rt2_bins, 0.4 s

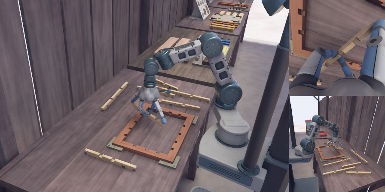R 478 83 82, 1 1 -100, 30 96 1, 8, tips 0 -12 156, 122 0 140, 0 14 157, -122 0 140. Base. Camera -117 1122 876, 44 -74 -50, -85 -53 4

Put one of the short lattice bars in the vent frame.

0 83 136 125 129 126 207 255 128 128 128 128 128 128 128 128 128 128 128 128 128 128 128
